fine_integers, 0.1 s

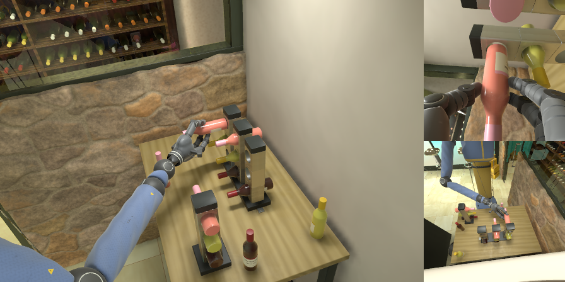R 924 219 243, 74 67 1, 1 0 -100, 40, tips 0 -31 176, 15 32 178, -15 31 178. Base. Camera 688 -831 1010, 20 77 -61, 95 -31 -8
92368,21902,24269,-14637,6469,-6600,3976,0,-3102,17606,1517,3181,17787,-1517,3068,17784,0,0,0

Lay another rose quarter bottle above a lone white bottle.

92897,21977,24340,-14619,6435,-6636,2478,0,-1173,16970,1517,1471,17305,-1517,1569,17378,1,3,3
